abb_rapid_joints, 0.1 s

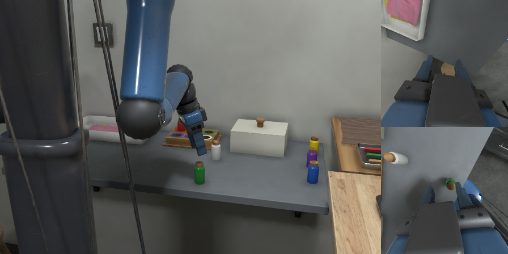R joints 7 -32 131 -13 -92 60, 259 -286 910, 10 -23 -97, -92 -38 0, 54. L joints 11 -2 116 4 -103 -100, 451 272 953, 20 -3 -98, -98 -1 -20, 56. Torso joints 775. Base. Camera -855 -387 1360, 94 11 -33, 11 -99 -1
T_ROB_R: MoveAbsJ [6.6,-32.1,131.2,-12.8,-91.6,59.7], vmax, fine, tool0;
T_ROB_R: g_MoveTo 53.7;
T_ROB_L: MoveAbsJ [11.1,-1.6,115.6,4.3,-102.8,-99.6], vmax, fine, tool0;
T_ROB_L: g_MoveTo 56.1;
Set_torso [775.5];
Set_base [0.0,0.0,0.0];

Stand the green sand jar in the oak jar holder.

T_ROB_R: MoveAbsJ [7.5,-34.2,130.8,-13.6,-89.9,61.6], vmax, fine, tool0;
T_ROB_R: g_MoveTo 56.7;
T_ROB_L: MoveAbsJ [11.0,-1.5,115.4,4.2,-102.8,-99.5], vmax, fine, tool0;
Set_base [0.1,0.1,0.0];
